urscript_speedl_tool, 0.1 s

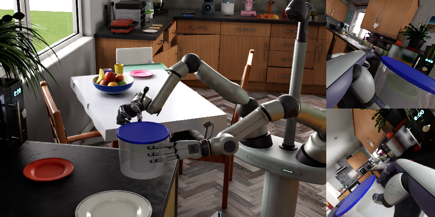R -112 699 1748, 37 15 -92, -90 -17 -39, 30, tips 17 28 137, 25 75 138, 6 75 138, -14 75 134. L 4 739 1542, -81 38 44, 56 30 77, 106, tips 17 27 127, 30 -130 127, 6 -131 128, -19 -131 124. Camera 846, 1 35 94, 100 -1 0

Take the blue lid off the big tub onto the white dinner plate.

speedl(in_tool([0.011, -0.008, 0.005, -0.03, -0.21, -0.66]), a=5) # right
rq_move(183) # right
set_thumb([0.000, 0.000, 0.000]) # right
set_index([0.000, 0.000, 0.000]) # right
set_middle([0.000, 0.000, 0.000]) # right
set_ring([0.000, 0.000, 0.000]) # right
speedl(in_tool([0.000, 0.000, 0.000, 0.00, 0.00, 0.00]), a=5) # left
rq_move(0) # left
set_thumb([0.000, 0.000, 0.000]) # left
set_index([0.000, 0.000, 0.000]) # left
set_middle([0.000, 0.000, 0.000]) # left
set_ring([0.000, 0.000, 0.000]) # left
